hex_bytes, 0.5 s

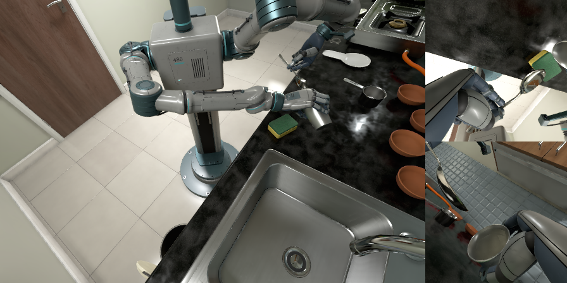R 309 521 484, 71 69 -10, 70 -72 -1, 56, tips 15 9 123, 21 80 123, 4 79 123, -13 77 119, -28 76 108. L 258 474 668, -89 23 -39, -16 -97 -20, 0, tips 14 -41 121, 23 -53 121, 6 -54 122, -8 -28 65, -17 -31 57. Camera 1534, -7 81 58, 100 9 0

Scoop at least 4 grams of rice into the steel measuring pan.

8147FD7FC7FB7F17E68FC800800800800800800800800800800800800800800800800800800800800800FFF800800800800800800800800800800800800800800800
